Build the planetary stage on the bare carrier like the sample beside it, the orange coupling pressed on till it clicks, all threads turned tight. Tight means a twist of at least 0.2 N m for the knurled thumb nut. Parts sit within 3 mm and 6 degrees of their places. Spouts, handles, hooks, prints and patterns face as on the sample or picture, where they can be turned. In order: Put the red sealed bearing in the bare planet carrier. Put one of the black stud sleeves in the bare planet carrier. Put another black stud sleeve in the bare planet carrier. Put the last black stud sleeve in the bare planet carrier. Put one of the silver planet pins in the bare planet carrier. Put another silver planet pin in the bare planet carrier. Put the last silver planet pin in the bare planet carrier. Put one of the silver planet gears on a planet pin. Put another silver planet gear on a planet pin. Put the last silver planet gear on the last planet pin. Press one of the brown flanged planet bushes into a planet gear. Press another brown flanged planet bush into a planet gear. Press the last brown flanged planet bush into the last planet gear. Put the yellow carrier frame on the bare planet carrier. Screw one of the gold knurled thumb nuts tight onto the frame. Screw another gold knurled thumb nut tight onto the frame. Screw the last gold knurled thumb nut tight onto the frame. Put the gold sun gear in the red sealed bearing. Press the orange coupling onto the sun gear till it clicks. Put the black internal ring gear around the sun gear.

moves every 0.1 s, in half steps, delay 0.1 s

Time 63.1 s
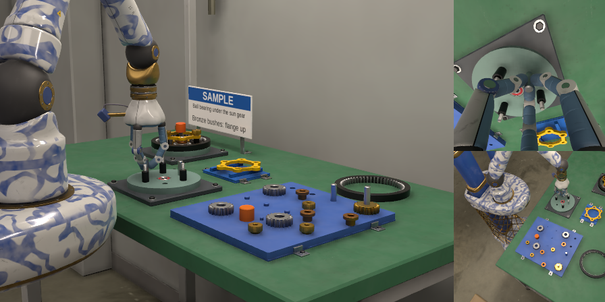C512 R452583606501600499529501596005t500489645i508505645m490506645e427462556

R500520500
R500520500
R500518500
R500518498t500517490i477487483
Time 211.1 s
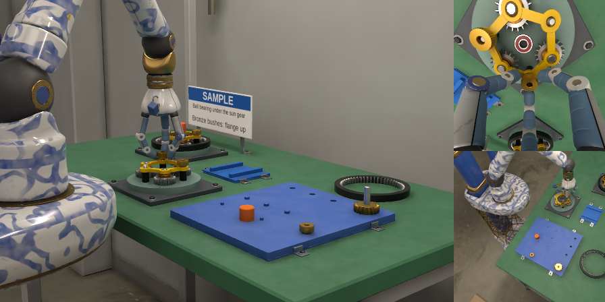C512 R461578613502600501408501539031t500477646i520512646m480512646e439463554

R500500500500386500500e523502491
R500500500500384500500
R498500500498384500500
R500500500498392500500
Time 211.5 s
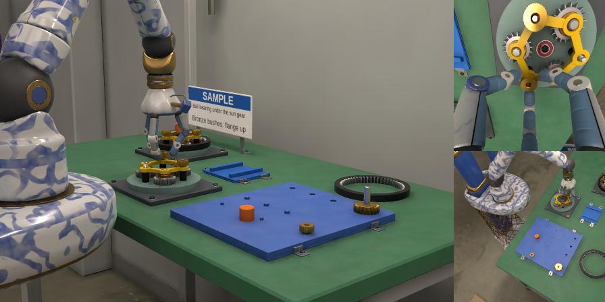C512 R461578613501600500405502468031t500477646i521512646m480512646e443463552

R500500500500430500500
hold
hold
hold
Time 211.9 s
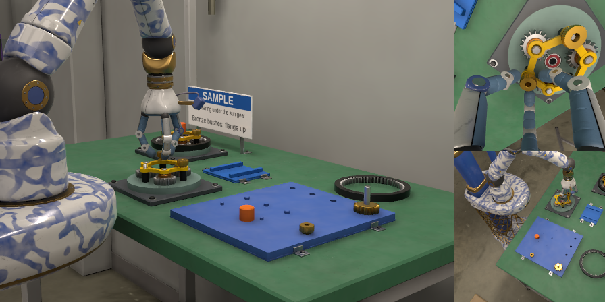C512 R461578613502600500434501425031t500477646i521512646m480512646e447464550

R500498500500506500500t500504500i497498500m503498500
R500498500500512500500
R500500500500522500500t500504500i497498500m503498500
R500500500500538500500t500499500i497498500m503498500
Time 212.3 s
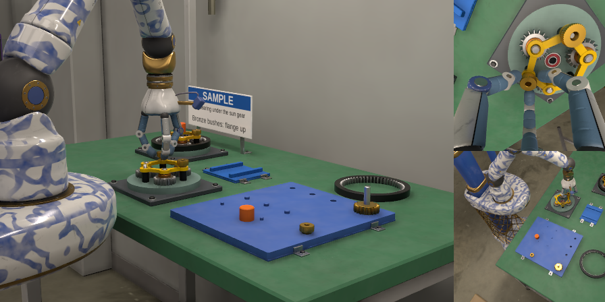C512 R461578613502600500431501428027t500479646i519511646m481511646e446464551

R500500498500568500500i497498500m503498500
R500500498502598500500i496498500m499500500
R500500500502612500500i496498500m499500500
R502500502500616500500i496498500
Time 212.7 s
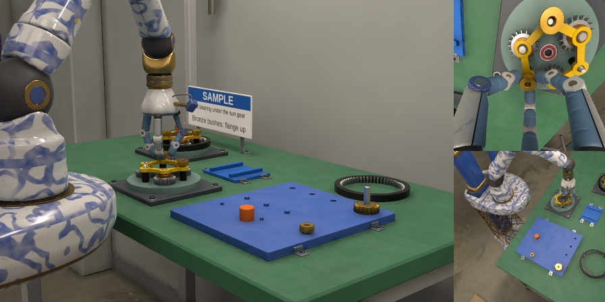C512 R461578612501600500406501466024t500478647i516509646m483511647e443463552

R502500500500616500500t500506498i494497497m508494497
R500500500502616500500t500512495i486493492m516490492e466498514
R502500500502616500500t500515493i479490487m522486487
R502498500500616500500
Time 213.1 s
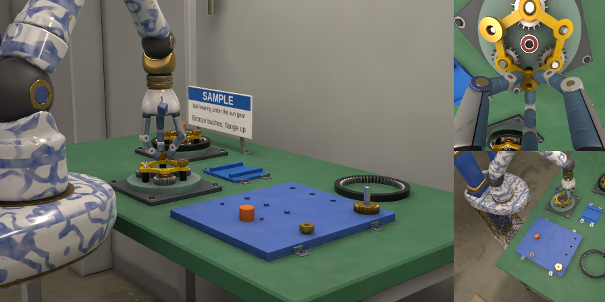C512 R461578613501600500411501546021t500482645i515506646m483511647e437463554

R502498500500616500500m520486488
R502498500500616500500i479492488m519485488
R502498498500616500500m518485488
R502498498502616500500i478493487
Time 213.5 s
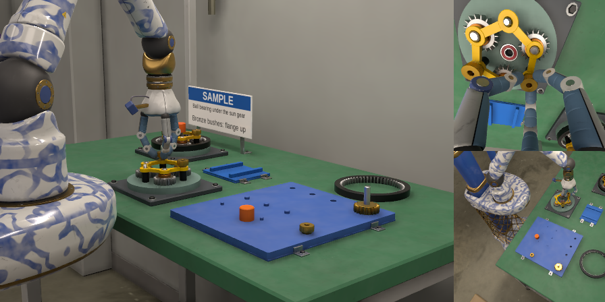C512 R461578613501600500485500599020t500482645i516505646m485512646e430463558

R504498499502618500500
R504498497500618500500i478494488
R502498496500616500500e468506516
R502498496500616500500
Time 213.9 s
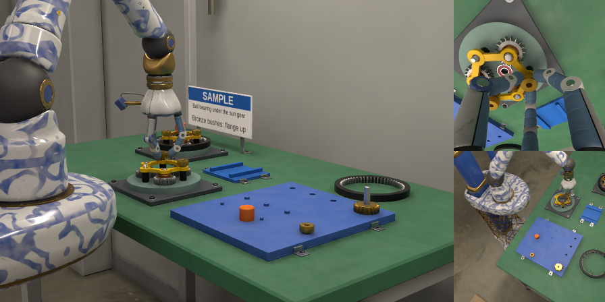C512 R461578613501600500563499577020t500482645i516505646m485512646e425464561

R502498496500616500500
R502498496500616500500
R503498494500616500500
R503498494502616500500i477495487m517485488
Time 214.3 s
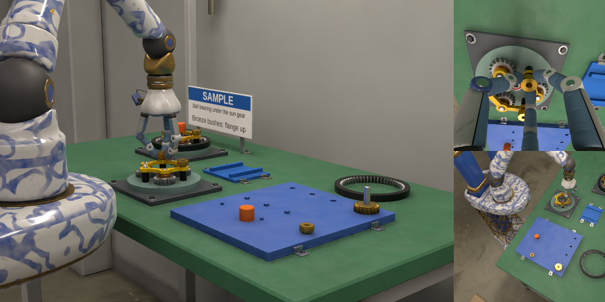C512 R461578613501600500599499516020t500482645i516505646m485511646e420465563

R500500496500616500500e464512518
R500498496500616500500
R500498496500616500500
R500498496500616500500
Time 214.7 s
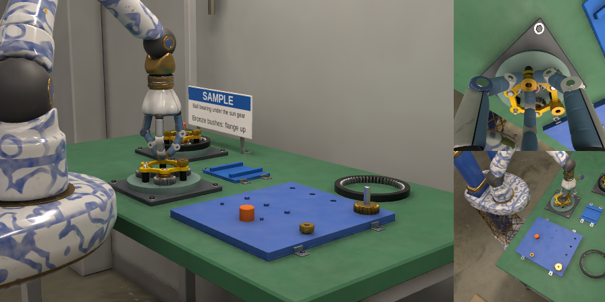C512 R461578613501600500578499438020t500481645i515506646m484510646e414468567

R500498496500616500500
R498498498500608500500i479495489
R498498498500570500500e474516513
R498498498500528500500
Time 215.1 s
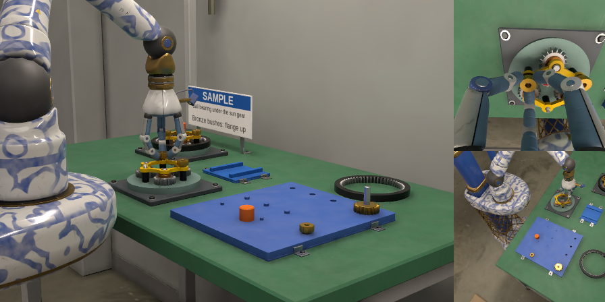C512 R461578613501600500501500400020t500481645i515506646m483510646e406472570

hold
hold
R498498500500494500500t500510496i485495492m515490492
R498498500500486500500t500503499i494499498m505497498
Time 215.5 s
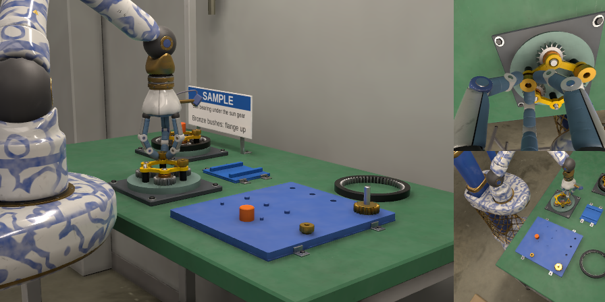C512 R461578613501600500496500400020t500481645i515506646m483510646e406472571

R496498500500470500500t500499500i501500500m499500500
R494498499500450500500t500499500i501501500m499500500
R496500500498422500500t500498500i501501500m499501500
R498500500498398500500i500500499m498501500
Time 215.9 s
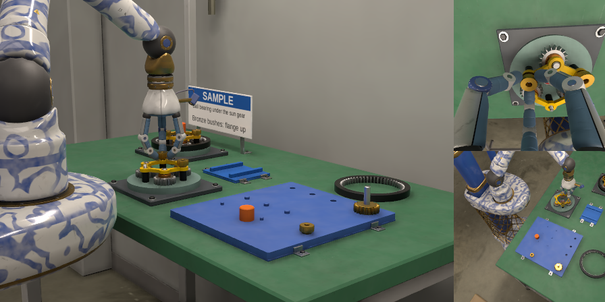C512 R461578613501600500515500401024t500479646i518508647m482510647e407471570

R500500500500386500500
R500498500500384500500
R498498500500384500500t500501500i499498499
R498500500500384500500
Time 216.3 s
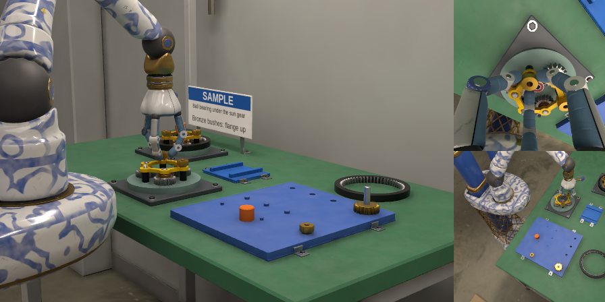C512 R461578613501600500586499448027t500478646i519509647m481511647e415466565

R500500498498384500500i498497499
R500500498498384500500i498497499e524492489
R500498500500384500500i497497498
R498498500500384500500
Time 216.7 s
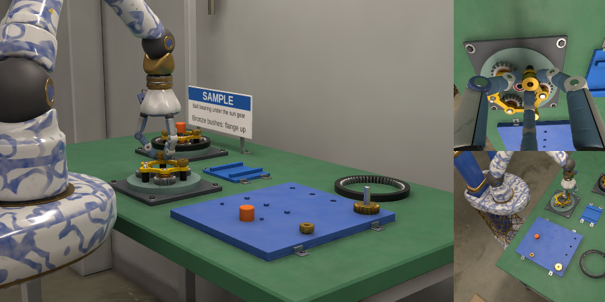C512 R461578613501600500598499519027t500479646i519509646m480511647e420465563

R500500500498384500500
R500500500498384500500
R500500500500384500500
R500498498500384500500
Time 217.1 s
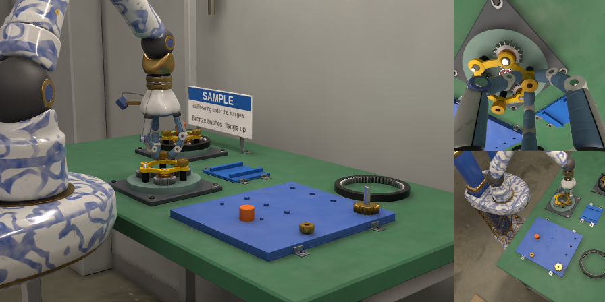C512 R461578613502600500552499585025t500479646i518507645m480511647e426463560

R500498498498384500500
R500500498498384500500
R500500500498384500500
R500500500500384500500e521500491
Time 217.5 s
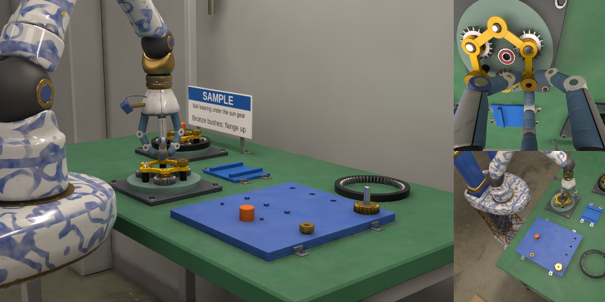C512 R461578613502600500462500592025t500479646i517507645m480511647e434463556

R500500500500384500500i499500500
R500500500498384500500
R500498500498384500500i500501501
R500500500500384500500t500501499
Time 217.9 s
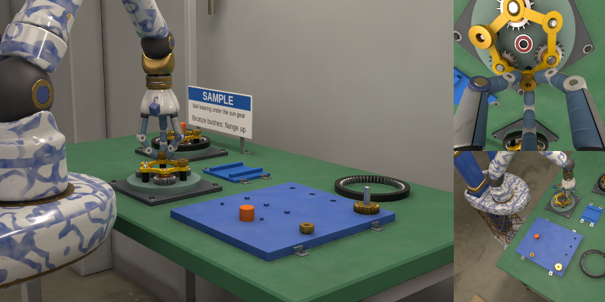C512 R461578613502600500406501534025t500479646i517507645m480511647e439463554

R500500500500384500500
R500500500500384500500i501500500
R498500500498384500500t500502499
R498498500500392500500
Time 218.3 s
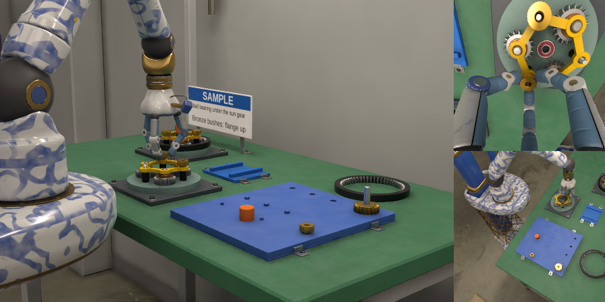C512 R461578613501600500407501462026t500479645i517508646m480511647e444463552

R500498500500432500500
R500500498500474500500
Ri499499500
R498500500
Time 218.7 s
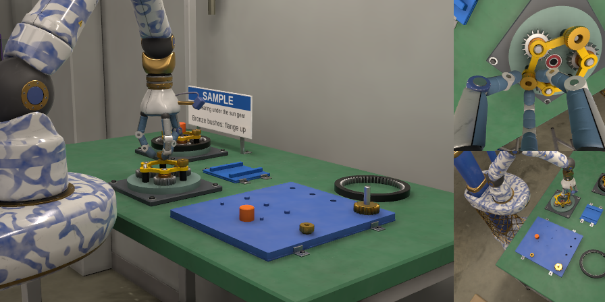C512 R461578613502600500438501422027t500479645i518508646m480511647e448464550

Rt500498501i498501501m503499500
R498500500500504500500t500497501i499502500m505498500
R500500500500510500500
R500500500500522500500m505497500
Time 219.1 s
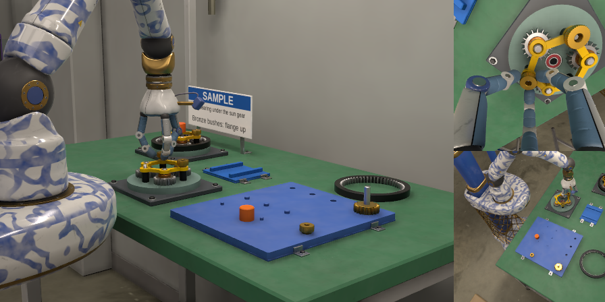C512 R461578613502600500436501423026t500477646i518510647m483510647e447464550

R500500500500538500500m504497500
R500500500500570500500i499500500m501499499e477496509
R502500500500598500500t500506498i491495496m508495495
R502498500502612500500t500512495i484491492m515490490
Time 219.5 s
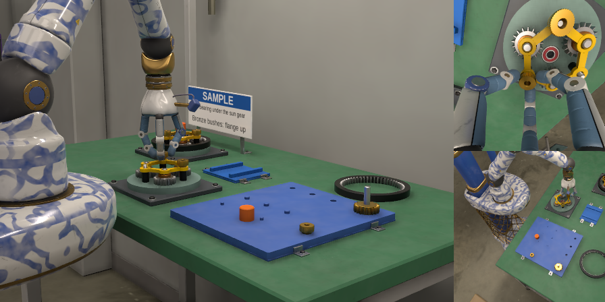C512 R460578613501600500408501461023t500477646i516509646m486510647e443464552

R502498500502616500500t500515493i482489489m519487487
R502498500500618500500t500514494i483490490m518486488
R502498498500616500500
R502498498500616500500m517485488
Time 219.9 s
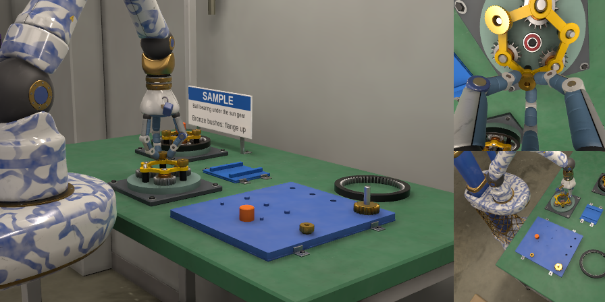C512 R460578613501600500409501542019t500479645i514508645m488511646e438463554

R502498496500616500500e468498514
R502498496500616500500
R501498494500616500500
R501498494500616500500
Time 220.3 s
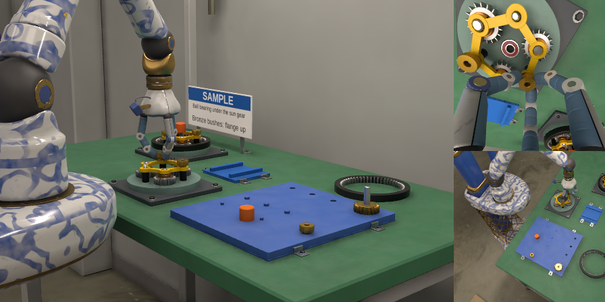C512 R461578614501600501460500591019t500479645i513509645m488511646e433463557

R501498494500618500500
R499498494500618500500i484490490m516483488
R499498494500616502500
R497498494500616502500
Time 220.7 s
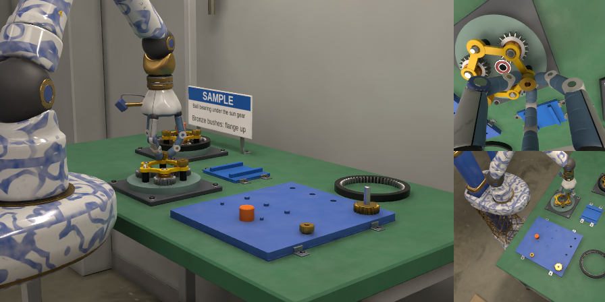C512 R461578614501600500550499586020t500480645i514509645m488511646e427464560

R497498494500616500500e464504514
R495498493500616500500
R495498495502616500500m517482487
R495498495502616500500
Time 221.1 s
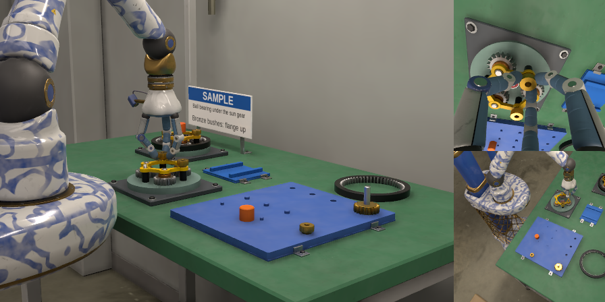C512 R461578613502600500595498531020t500480645i514509645m488511646e422465562

R494498497500616502500
R494498499500616502500
R494498499500616500500e462516517
R494498499502616500500
